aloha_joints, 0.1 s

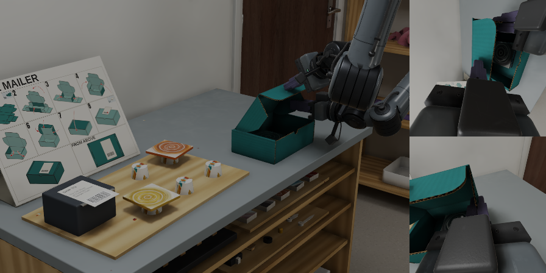R joints 7 4 -76 56 73 -4 38, 447 -48 951, 99 -4 -10, -4 -100 -2, 6. L joints 2 26 -66 112 49 -44 -79, 413 46 1037, 80 -18 -58, -57 12 -82, 0. Torso joints 739. Base. Camera -485 1524 1548, 59 -72 -36, -77 -63 1
[0.037, 0.456, -1.160, 1.953, 0.847, -0.768, -1.371, 0.00, 0.120, 0.067, -1.334, 0.983, 1.277, -0.068, 0.663, 0.06, 0.739, 0.000, 0.000, 0.000]

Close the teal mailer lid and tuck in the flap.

[0.020, 0.460, -1.188, 1.874, 0.866, -0.588, -1.327, 0.00, 0.120, 0.067, -1.332, 0.988, 1.279, -0.072, 0.659, 0.00, 0.739, 0.000, 0.000, 0.000]
